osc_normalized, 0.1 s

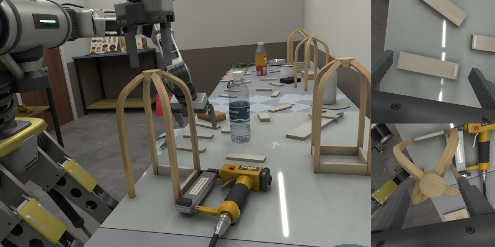R 358 -85 302, 0 0 -100, 94 -35 0, 70. L 429 255 50, 17 47 -87, 94 -35 0, 110. Base. Camera 474 -738 359, -8 95 -29, 99 5 -9

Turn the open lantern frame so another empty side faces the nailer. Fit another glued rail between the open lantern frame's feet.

[-0.002, 0.000, -0.062, 0.000, 0.000, 0.000, -0.27, -0.006, 0.002, -0.054, 0.000, 0.000, 0.000, -1.00, 0.000, 0.000, 0.000]
